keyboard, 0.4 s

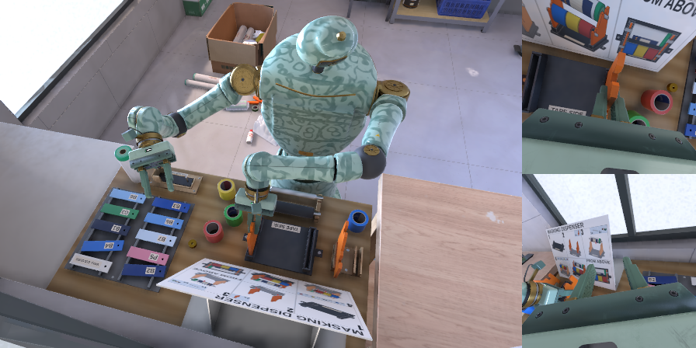R -288 689 432, 27 30 -92, -96 13 -24, 50. L -49 858 396, -11 89 -44, -97 0 24, 8. Base. Camera 956, -3 82 57, 100 3 0

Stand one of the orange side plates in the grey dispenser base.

L> f10 s1 x8
